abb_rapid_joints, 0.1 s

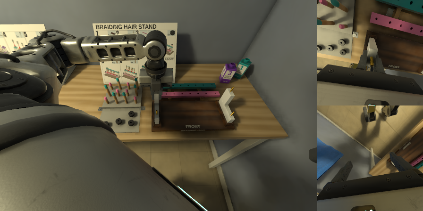R joints 107 56 -79 132 -66 102 -101, 295 -187 291, 0 0 -100, 0 100 0, 110. L joints 59 63 -65 123 77 -94 94, 360 251 118, 1 0 -100, 62 -79 0, 17. Torso joints 464. Base. Head 37 53. Camera 100 45 489, 49 37 -79, 60 -80 0
T_ROB_R: MoveAbsJ [106.9,56.2,-79.4,131.6,-66.1,101.6,-101.1], vmax, fine, tool0;
T_ROB_R: g_MoveTo 110.0;
T_ROB_L: MoveAbsJ [59.4,63.2,-65.4,123.1,76.7,-94.5,94.5], vmax, fine, tool0;
T_ROB_L: g_MoveTo 17.4;
Set_torso [463.8];
Set_base [0.0,0.0,0.0];
Set_head [37.0,52.6];

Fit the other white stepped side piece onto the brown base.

T_ROB_L: MoveAbsJ [58.8,63.1,-65.7,122.9,76.0,-93.9,94.3], vmax, fine, tool0;
T_ROB_L: g_MoveTo 0.4;
Set_base [0.0,0.1,0.0];
